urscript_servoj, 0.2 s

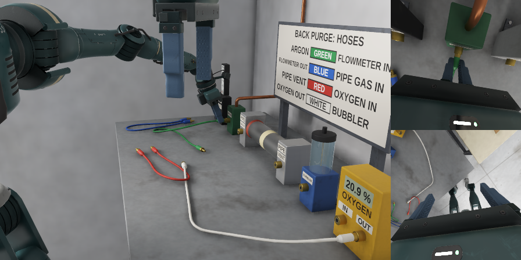R joints 118 8 -96 68 -63 98 -119, 480 -4 1203, 0 0 -100, 0 -100 0, 110. L joints 87 81 -128 32 -41 51 -32, 324 811 909, 32 17 -93, 51 -86 2, 13. Torso joints 437. Base. Camera 630 -464 1288, -28 91 -31, 95 30 0
servoj([2.0650, 0.1378, -1.6775, 1.1941, -1.1015, 1.7168, -2.0769]) # right
rq_move(0) # right
servoj([1.5133, 1.4125, -2.2336, 0.5517, -0.7163, 0.8967, -0.5510]) # left
rq_move(226) # left
set_torso([0.437])
set_base([0.000, 0.000, 0.0000])

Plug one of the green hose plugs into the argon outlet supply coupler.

servoj([2.0614, 0.1279, -1.6796, 1.1787, -1.1027, 1.7189, -2.0831]) # right
servoj([1.4913, 1.3981, -2.2254, 0.5374, -0.6796, 0.8493, -0.5582]) # left
rq_move(255) # left
set_base([0.000, 0.000, -0.0001])
